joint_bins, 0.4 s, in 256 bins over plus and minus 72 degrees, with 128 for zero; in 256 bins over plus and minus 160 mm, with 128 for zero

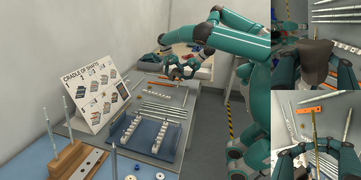R joints 131 53 -122 131 46 -57 -57, 488 -103 125, 60 7 -79, -80 0 -61, 2, tips 0 -10 128, 12 9 129, -12 10 130. L joints 123 29 -108 59 -42 90 45, 499 23 159, -40 1 -92, 92 0 -40, 27, tips 0 23 146, 12 -21 147, -12 -20 147. Torso joints 438. Base. Camera 356 1034 554, 34 -84 -43, -93 -38 1

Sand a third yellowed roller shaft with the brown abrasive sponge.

128 128 128 128 128 128 128 0 128 128 128 128 128 128 128 128 128 128 124 127 124 130 128 128 24 128 128 128 128 128 128 128 128 128 129 128 128 128
